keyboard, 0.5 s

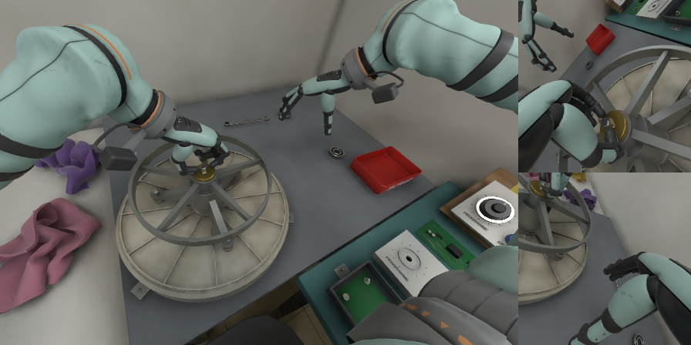R 123 238 352, 0 100 0, -90 0 44, 81, tips 13 -10 103, 20 89 104, 5 90 105. L -69 281 239, 0 100 -1, -87 -1 -49, 10, tips 14 -23 90, 14 -56 91, 5 -36 62. Base. Head -30 38. Camera 433, 8 75 65, 99 -11 0

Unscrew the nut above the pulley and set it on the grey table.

L> d2 e26 l1 x4 thumb 0 2 0 index 1 8 0
